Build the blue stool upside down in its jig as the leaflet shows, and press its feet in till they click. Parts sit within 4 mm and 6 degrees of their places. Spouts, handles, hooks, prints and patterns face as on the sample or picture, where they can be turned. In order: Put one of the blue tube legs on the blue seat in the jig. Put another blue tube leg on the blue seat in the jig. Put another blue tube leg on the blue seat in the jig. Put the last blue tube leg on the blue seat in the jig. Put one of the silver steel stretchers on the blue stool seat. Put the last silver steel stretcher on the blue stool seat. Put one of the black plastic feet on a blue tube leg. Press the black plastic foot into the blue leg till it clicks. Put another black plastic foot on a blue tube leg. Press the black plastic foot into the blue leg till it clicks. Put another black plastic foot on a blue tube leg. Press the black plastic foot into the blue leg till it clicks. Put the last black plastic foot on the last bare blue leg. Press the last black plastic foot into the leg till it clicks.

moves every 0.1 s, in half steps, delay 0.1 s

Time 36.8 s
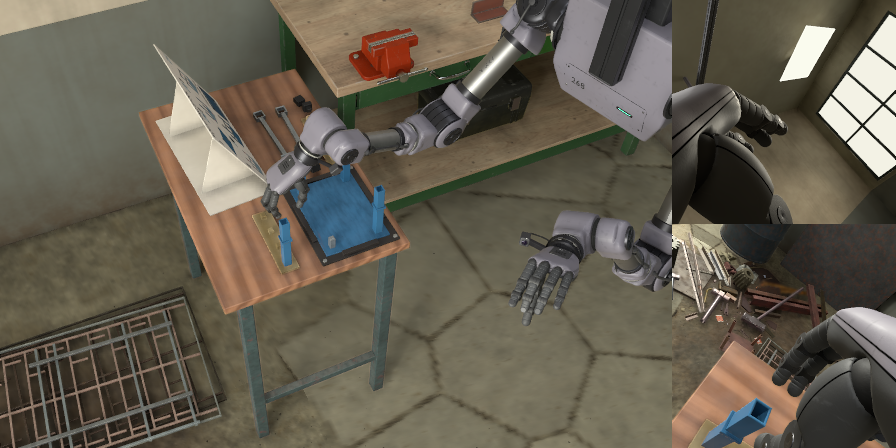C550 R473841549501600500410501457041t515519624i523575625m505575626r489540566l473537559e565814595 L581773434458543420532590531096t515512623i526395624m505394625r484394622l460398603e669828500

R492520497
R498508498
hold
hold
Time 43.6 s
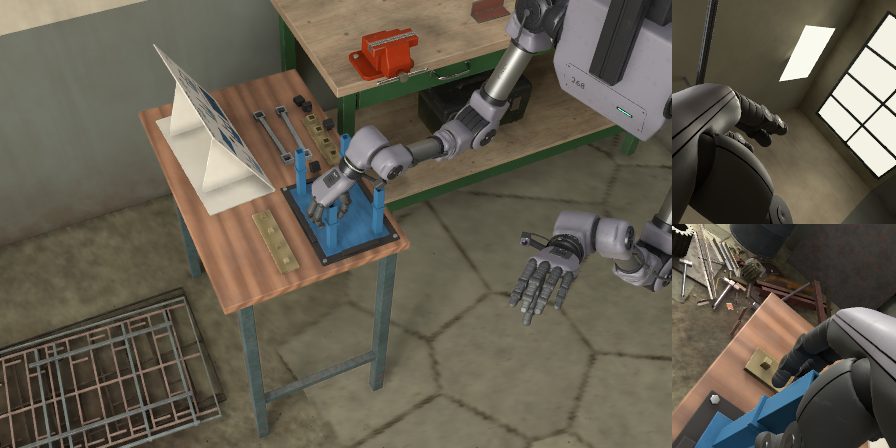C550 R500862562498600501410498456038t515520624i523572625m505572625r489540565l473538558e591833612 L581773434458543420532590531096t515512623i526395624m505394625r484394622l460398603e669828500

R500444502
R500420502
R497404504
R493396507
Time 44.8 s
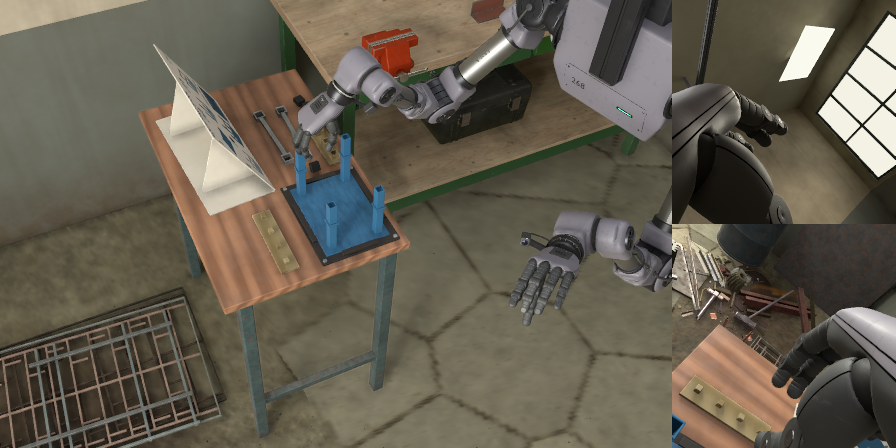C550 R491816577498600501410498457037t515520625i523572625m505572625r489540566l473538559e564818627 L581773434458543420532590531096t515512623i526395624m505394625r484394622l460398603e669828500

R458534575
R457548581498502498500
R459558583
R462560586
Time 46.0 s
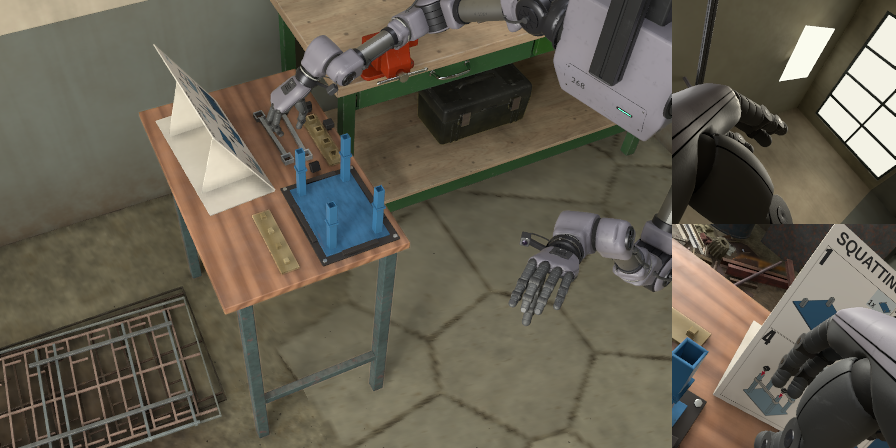C550 R473851632500600500408500460037t515520625i523572625m505572625r489540566l473538559e568792677 L581774434458543420532589531096t515512623i526395624m505394625r484394622l460398603e669828500

R494562590
R498564593500502500500
R500560589
R500560589
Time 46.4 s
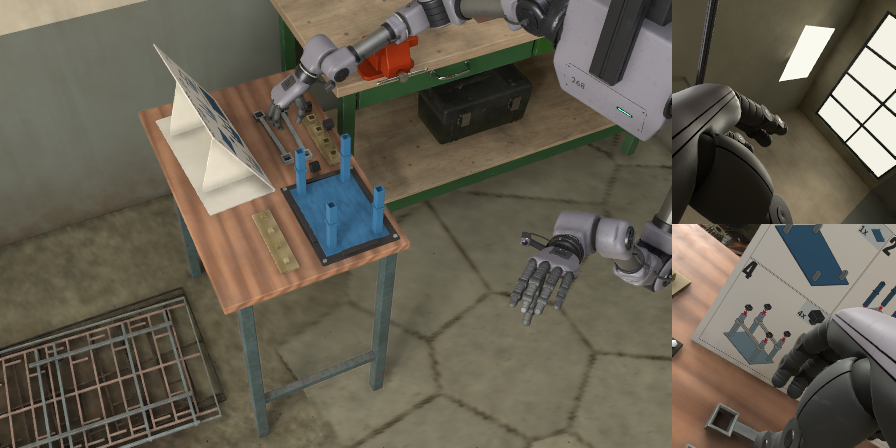C550 R472864651500600500408500461037t515520625i523572625m505572625r489540566l473538559e570791679 L581774434458543420532590531096t515512623i526395624m505394625r484394622l460398603e669828500

R503560585
R504554575
R504548559
R502542533
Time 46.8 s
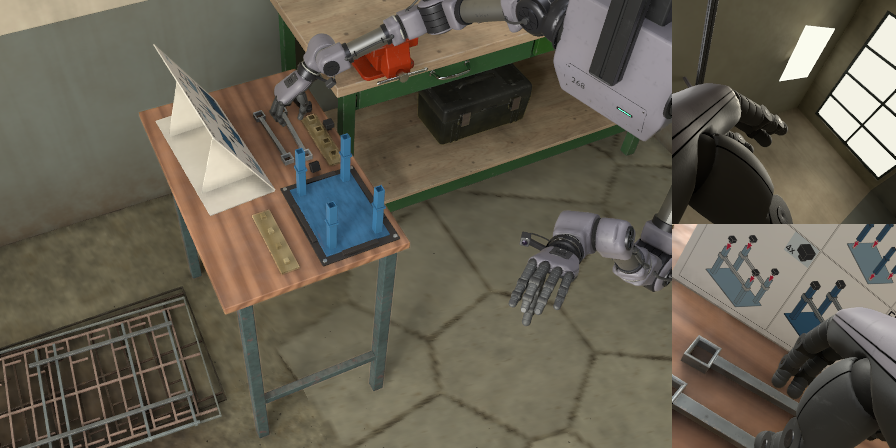C550 R473876667500600499408499461037t515520625i523572625m505572625r489540566l473538559e569795675 L581774434458543420532590531096t515512623i526395624m505394625r484394622l460398603e669828500

R500532512
hold
hold
hold
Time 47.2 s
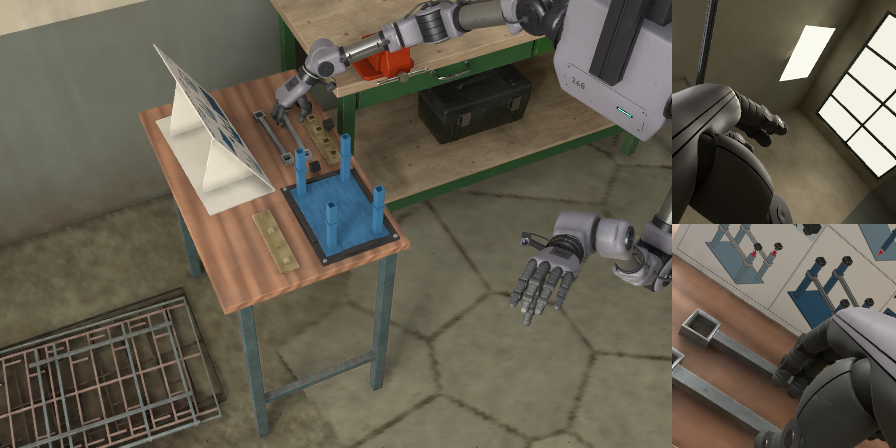C550 R473880668500600500408500461037t515520625i523572625m505572625r489540566l473538559e568798672 L581773434458543420532590531096t515512623i526395624m505394625r484394622l460398603e669828500

hold
hold
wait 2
R502522500t500505500i500498501m500497501
R502544500t500506500i500497501m500496501
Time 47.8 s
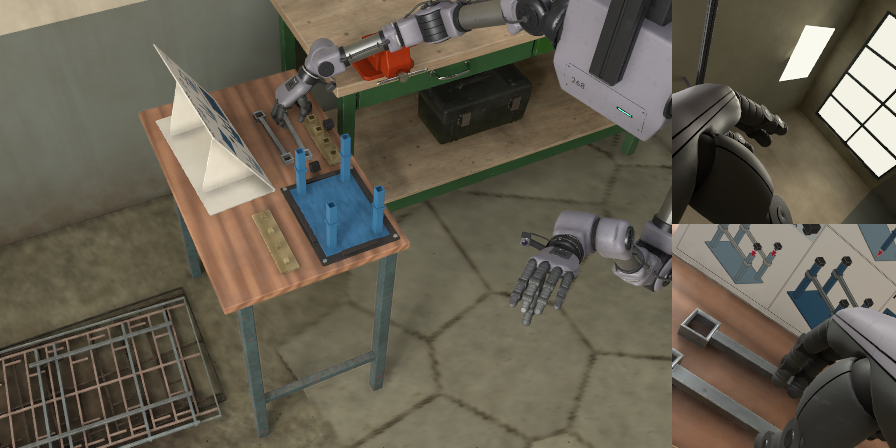C550 R472880669499600500408500461037t515521625i523572625m505572625r489540566l473538559e568799671 L581774434458543420532590531096t515512623i526395624m505394625r484394622l460398603e669828500

R503548496t500506500i500496500m500495500
R500534498t500505500i499494500m500494500
R500522500t500505500i499494500m500494500
R500512500t500505500i499495500m500494500
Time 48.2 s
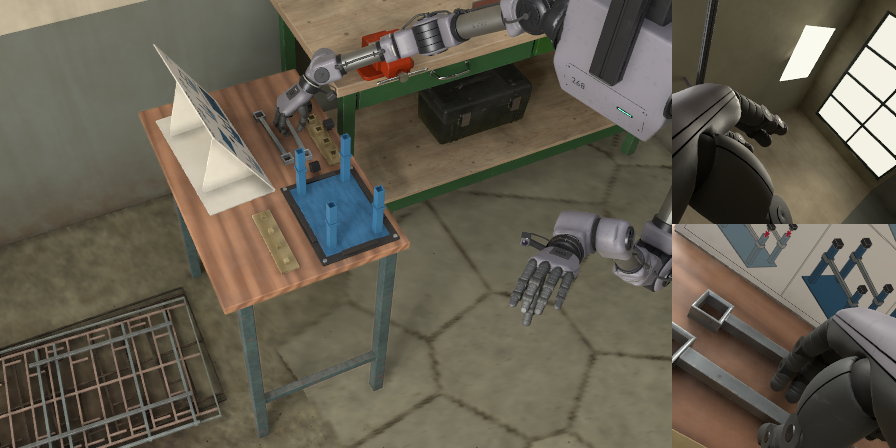C550 R473889668499600500408499461023t515528625i522567626m505566626r489540566l473538559e564803663 L581773434458543420532590531096t515512623i526395624m505394625r484394622l460398603e669828500

R500506500t500505500i499494500m500494500
Rt500505500i499494500m500494500
Rt500506500i499494500m500494500
Rt500507499i499493499m500494499
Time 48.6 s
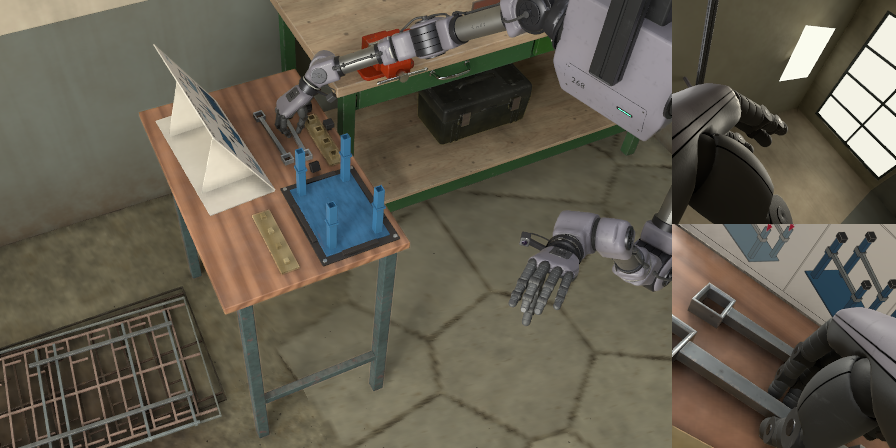C550 R473890668500600500408500461012t515532625i522559626m505558626r489540566l473538559e564803662 L581774434458543420532590531096t515512623i526395624m505394625r484394622l460398603e669828500

Rt500508499i499493499m500499499
Rt500505499i500498500m500498499
Rt501518494i500494497m500493496r500500498l500500499
Rt503529487i499487494m500486493r500500497l500500497
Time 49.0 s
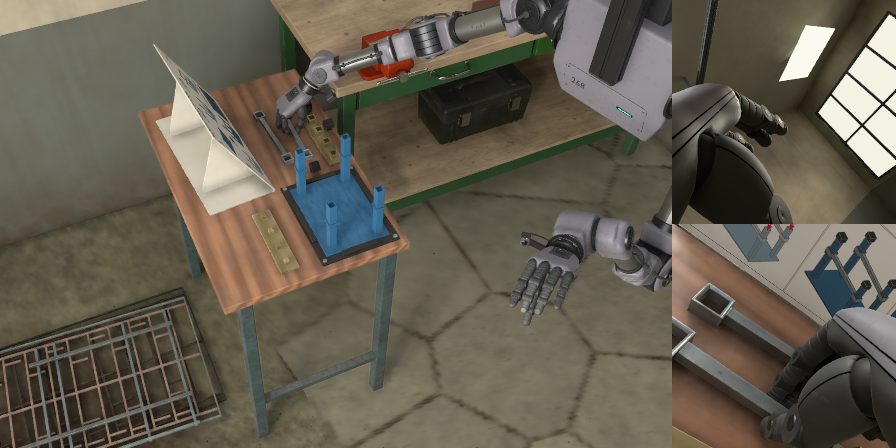C550 R473890668500600500408500461008t515533625i521556626m505556625r489540566l473538559e564803662 L581774434458543420532590531096t515512623i526395624m505394625r484394622l460398603e669828500

Rt504537482i499483492m500483491r500500497
Rt504535483r500500497l500500498
Rt506534483l501497501
Rt506534484
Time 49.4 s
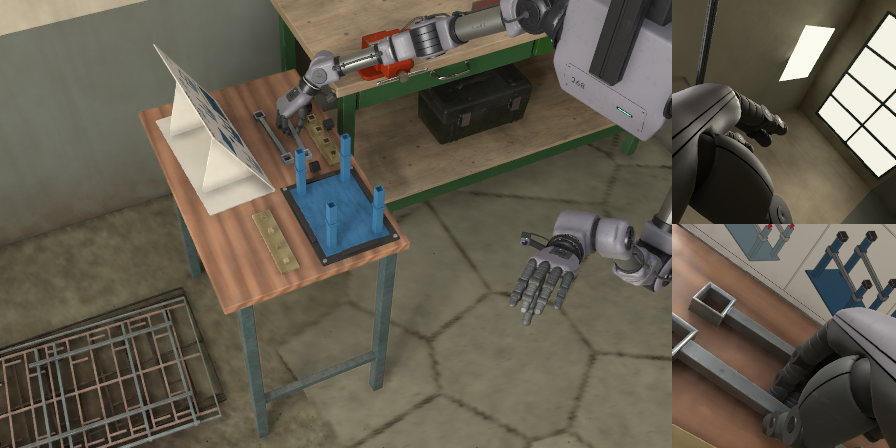C550 R473890668500600500408500461006t515535625i521556625m505556625r489540562l473538556e564803662 L581774434458543420532590531096t515512623i526395624m505394625r484394622l460398603e669828500

Rr500500499
Rl501498502
hold
Rl500498502
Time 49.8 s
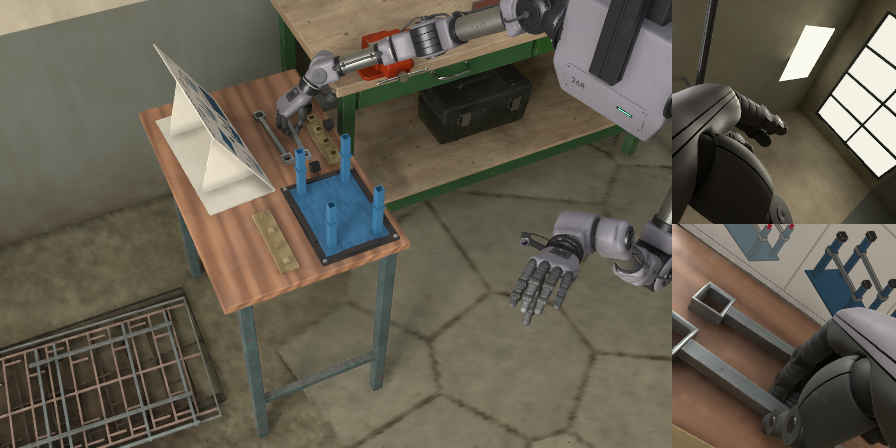C550 R473890668500600500408500461006t515535625i521556625m505556625r489540561l474534559e564803662 L581774434458543420532590531096t515512623i526395624m505394625r484394622l460398603e669828500

hold
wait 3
R500476500
R500452500
R500440502
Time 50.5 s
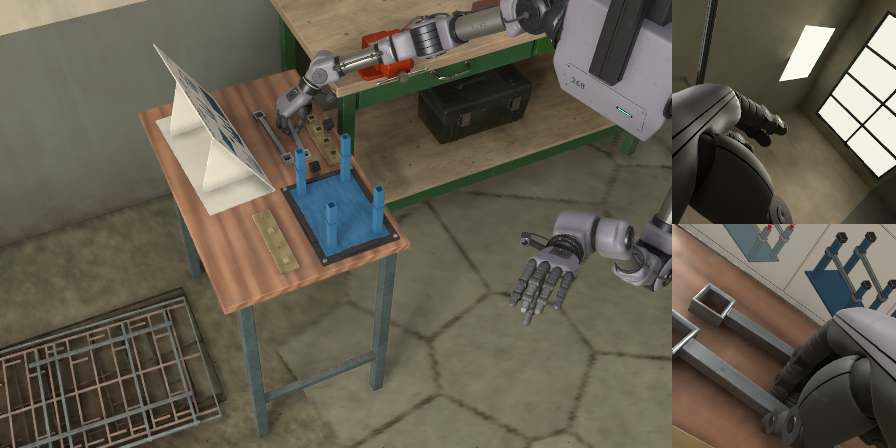C550 R473885668500600500408500461006t516535625i521556625m505555625r489540561l474533560e567801668 L581773434458543420532590531096t515512623i526395624m505394625r484394622l460398603e669828500

R498444500
R498464498
hold
hold
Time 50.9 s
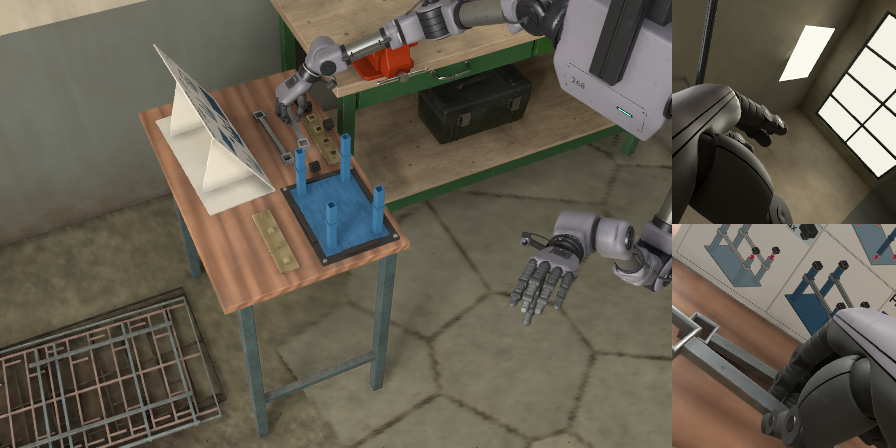C550 R473878668500600500408500461006t516535625i521556625m505555625r489540561l474533560e569796674 L581773434458543420532590531096t515512623i526395624m505394625r484394622l460398603e669828500

R500498500
hold
hold
B501499500
B505491500
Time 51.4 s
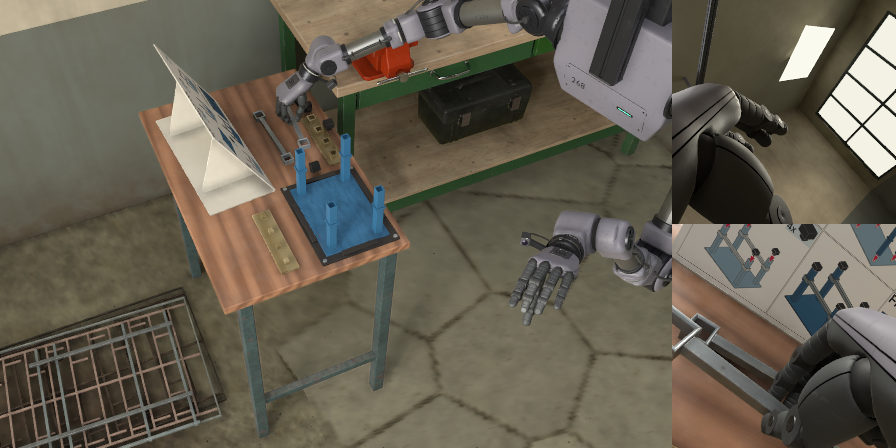C550 R473878668500600500408500461006t516535625i521556625m505555625r489540561l474533560e569796675 L581774434458543420532590531096t515512623i526395624m505394625r484394622l460398603e669828500

B512479500
B517470500
B518469500
B512480500
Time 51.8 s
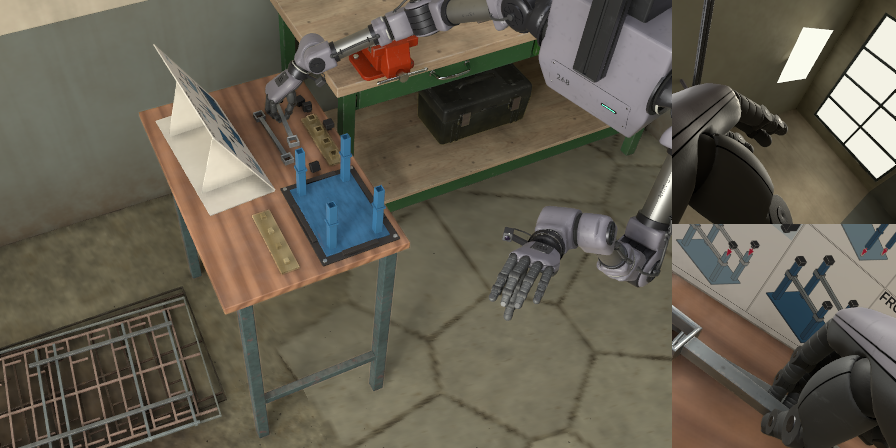C550 R461877673499600500408499461006t516535625i521556625m505555625r489540561l474533560e557796679 L569773438458543420532590531096t515512623i526395624m505394625r484394622l460398603e658828504

hold
hold
hold
hold
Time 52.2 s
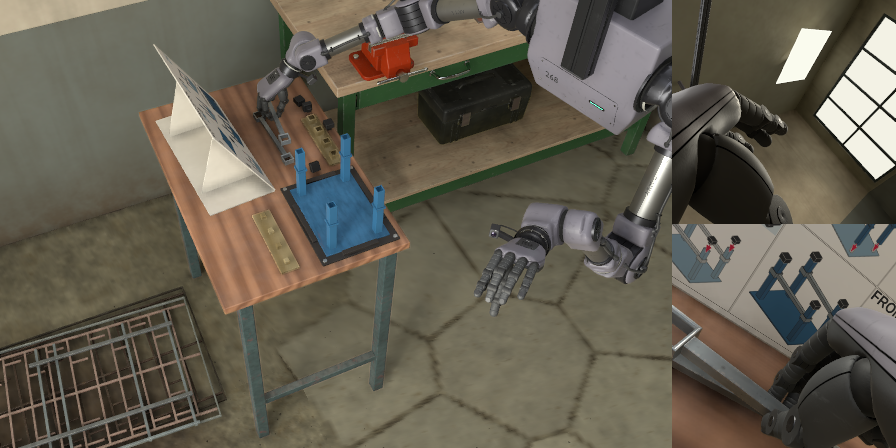C550 R460878673500600500408500461006t516535625i521556625m505555625r489540561l474533560e555796679 L568774438458543420532589531096t515512623i526395624m505394625r484394622l460398603e656828505

R496496501
hold
hold
R495486491
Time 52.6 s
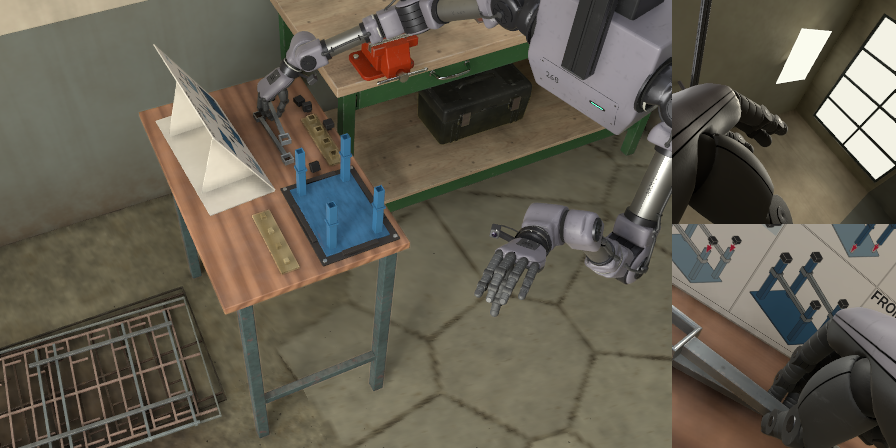C550 R460878673500600500408500461006t516535625i521556625m505555625r489540561l474533560e555796679 L568773439458543420532590531096t515512623i526395624m505394625r484394622l460398603e656828505

R489474478
R482466457
R478466439
R476460420
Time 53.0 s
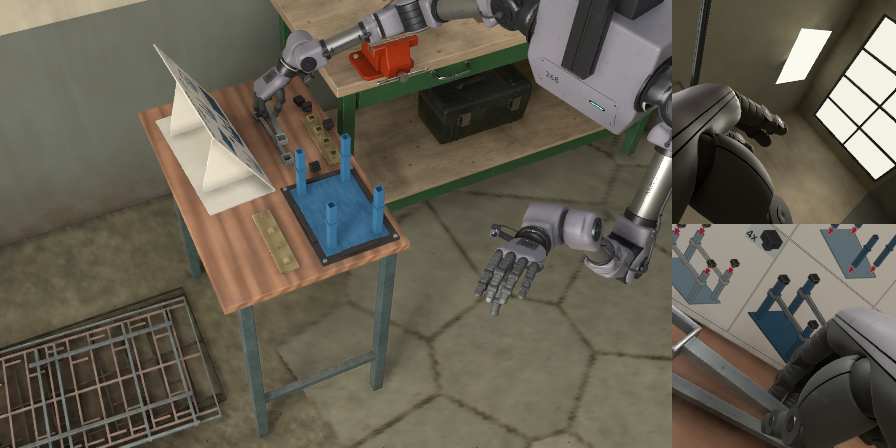C550 R456872665500600500408500461006t516535625i521556625m505555625r489540561l474533560e555796679 L568774439458543420532590531096t515512623i526395624m505394625r484394622l460398603e656828505

R479454412
R486450407
R494452408500498500500
R504454410
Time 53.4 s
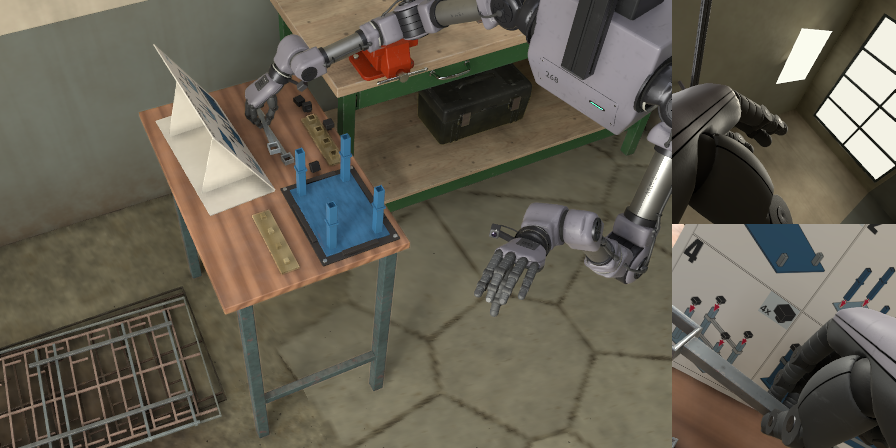C550 R454863646500600500408500460006t516535625i521556625m505555625r489540561l474533560e554799675 L568773439458543420532590531096t515512623i526395624m505394625r484394622l460398603e656828505

R510452409
R520454410
R528454409
R536456410
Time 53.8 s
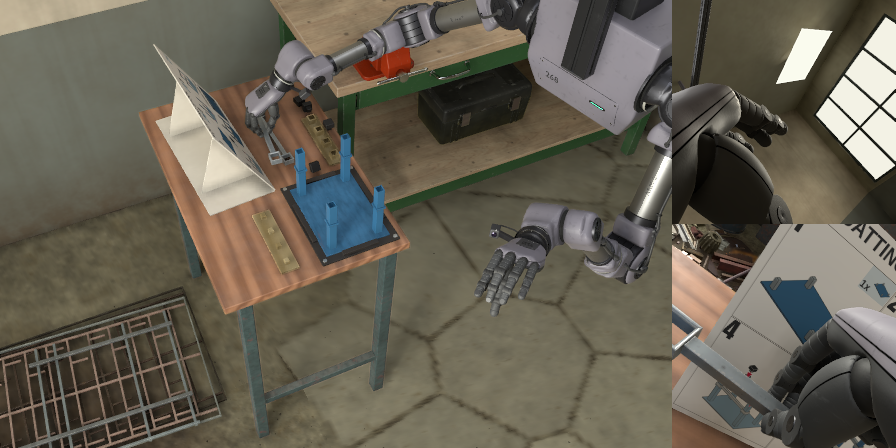C550 R458853627499600501408500460006t516535625i521556625m505555625r489540561l474533560e554803672 L568774439458543420532590531096t515512623i526395624m505394625r484394622l460398603e656828505

R540456411
R548456414
R554458416498498498500
R560460417
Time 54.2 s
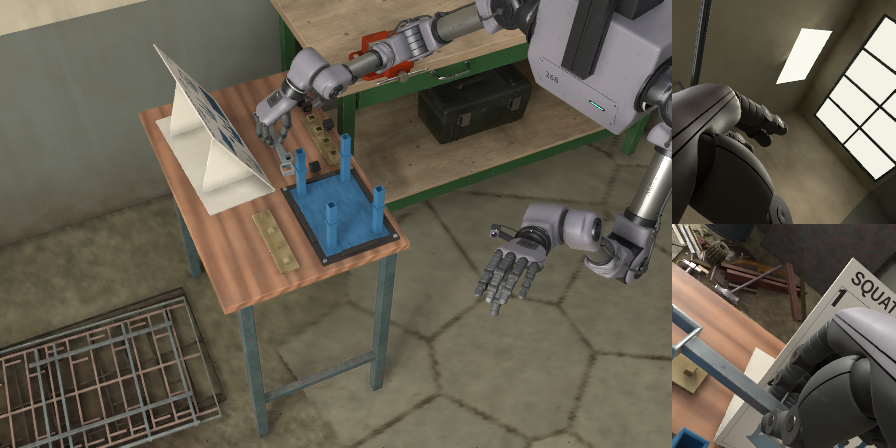C550 R468844608500600500408500460006t516535625i521556625m505555625r489540561l474533560e556810665 L568774439458543420532590531096t515512623i526395624m505394625r484394622l460398603e656828505

R563460420500498500500
R567462424
R568466430
R558476441500498498500
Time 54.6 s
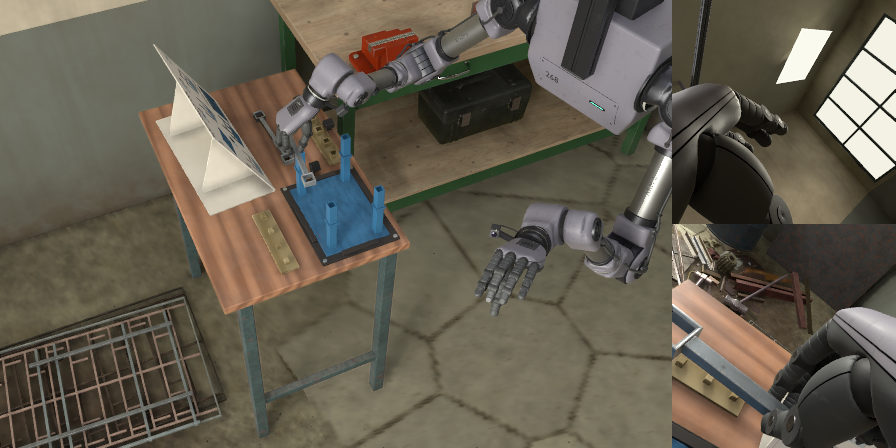C550 R482836592499600500409499459006t516535625i521556625m505555625r489540561l474533560e561821652 L568773439458543420532590531096t515512623i526395624m505394625r484394622l460398603e656828505

R549488452
R533514468
R519540482
R509548493
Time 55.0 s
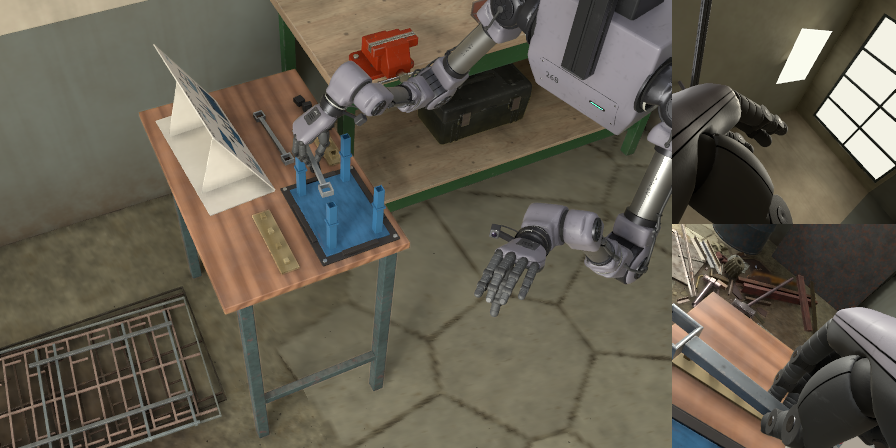C550 R490840585500600500409500459006t516535625i521556625m505555625r489540561l474533560e568828641 L568774439458543420532590531096t515512623i526395624m505394625r484394622l460398603e656828505

R504542499
R500524500
hold
hold
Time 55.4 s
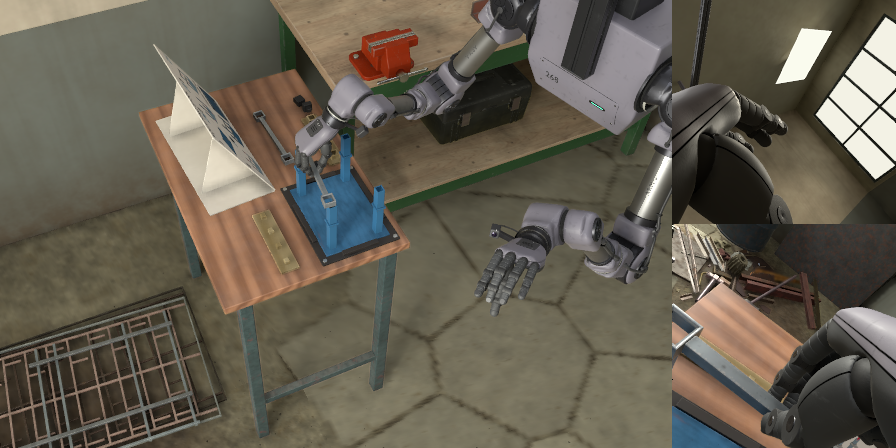C550 R490844585500600500409500459006t516535625i521556625m505555625r489540561l474533560e571829640 L568774439458543420532590531096t515512623i526395624m505394625r484394622l460398603e656828505

hold
R500500502500490500500
R500504502498482498500
R500506502
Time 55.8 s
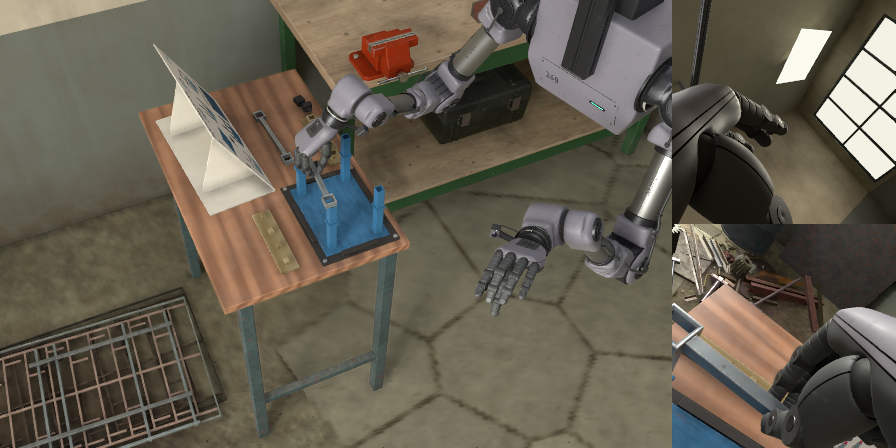C550 R490845585500600500412500453006t516535625i521556625m505555625r489540561l474533560e570828643 L568774439458543420532590531096t515512623i526395624m505394625r484394622l460398603e656828505

R500508502500496500500
R500508498
R500510498
R498510500
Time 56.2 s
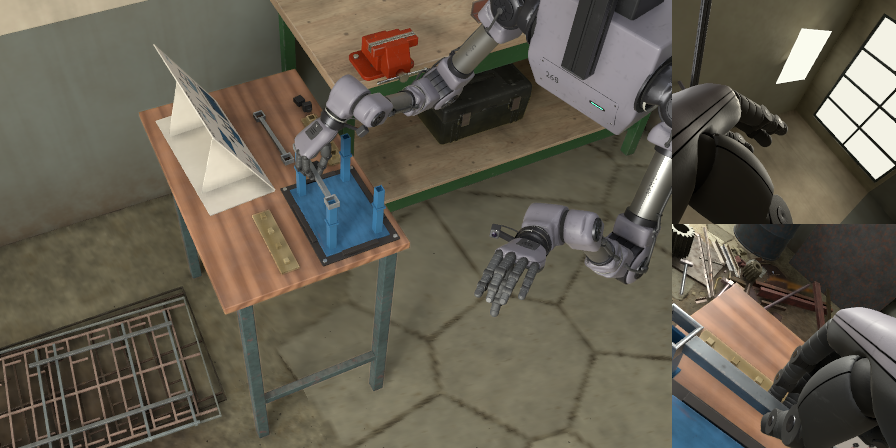C550 R490847585500600500413500451006t516535625i521556625m505555625r489540561l474533560e571828644 L568774439458543420532590531096t515512623i526395624m505394625r484394622l460398603e656828505

R500512500
hold
hold
hold
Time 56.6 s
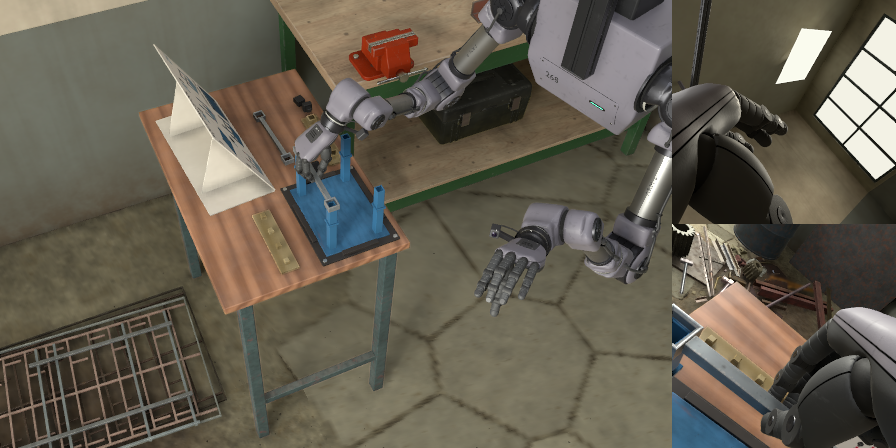C550 R490849585500600500413500451006t516535625i521556625m505555625r489540561l474533560e572829644 L568774439458543420532590531096t515512623i526395624m505394625r484394622l460398603e656828505

R500516502
R500536502498498502500
R502546502497498504500
R500544500
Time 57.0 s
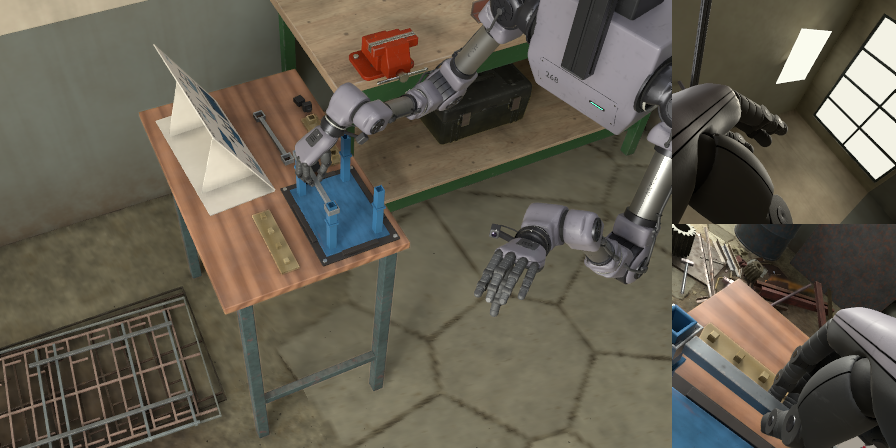C550 R490855585499600499413499450006t516535625i521556625m505555625r489540561l474533560e575830644 L568774439458543420532589531096t515512623i526395624m505394625r484394622l460398603e656828505

R500538500
R500528500
R500516500
R498508500
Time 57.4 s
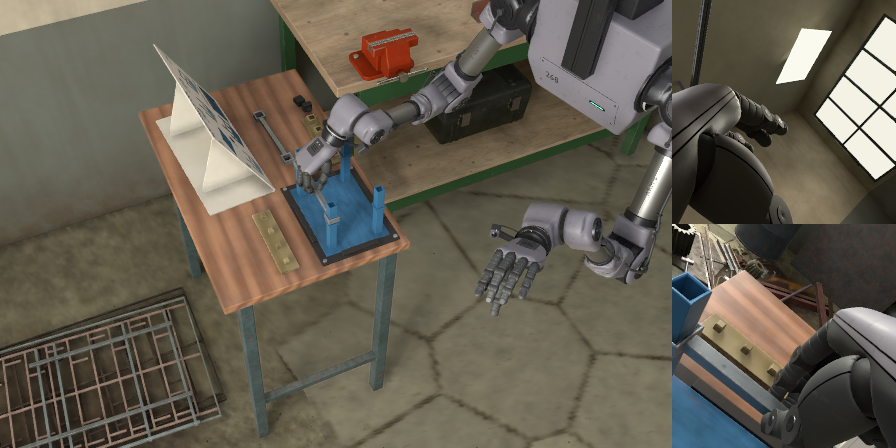C550 R490862585499600499413498451006t516535625i521556625m505555625r489540561l474533560e577831643 L568774439458543420532590531096t515512623i526395624m505394625r484394622l460398603e656828505

hold
hold
R500498500
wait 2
R500500498504502501500
